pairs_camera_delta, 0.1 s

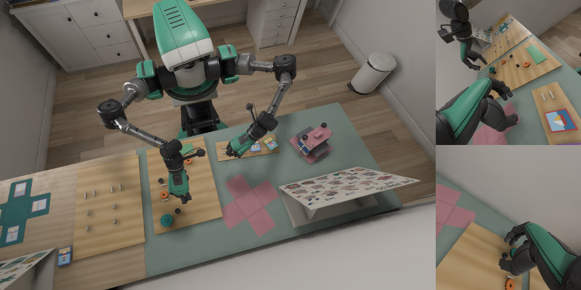R -127 189 856, 4 43 90, 13 89 -43, 38, tips 14 21 125, 24 73 125, 6 74 125, -10 41 65, -22 39 60. L 88 23 927, 5 43 90, 92 -37 13, 38, tips 15 -20 124, 24 -73 125, 6 -74 125, -10 -41 67, -21 -39 60. Base. Camera 1021, -4 -43 -90

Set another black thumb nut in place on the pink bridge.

R: position x=+2 y=-1 z=+0 rotation rx=+0.0 ry=-0.1 rz=+0.1 grip=+1 thumb thumb_x=+0 thumb_y=+0 thumb_z=+0 index index_x=+0 index_y=+0 index_z=+0 middle middle_x=+0 middle_y=+0 middle_z=+0 ring ring_x=+0 ring_y=+0 ring_z=+0 little little_x=+0 little_y=+0 little_z=+0 | L: position x=+2 y=+0 z=+0 rotation rx=+0.0 ry=-0.1 rz=+0.0 grip=-1 thumb thumb_x=+0 thumb_y=+0 thumb_z=+0 middle middle_x=+0 middle_y=+0 middle_z=+0 ring ring_x=+0 ring_y=+0 ring_z=+0 little little_x=+0 little_y=+0 little_z=+0 | base forward=+0 left=-43 turn_left=+0.0
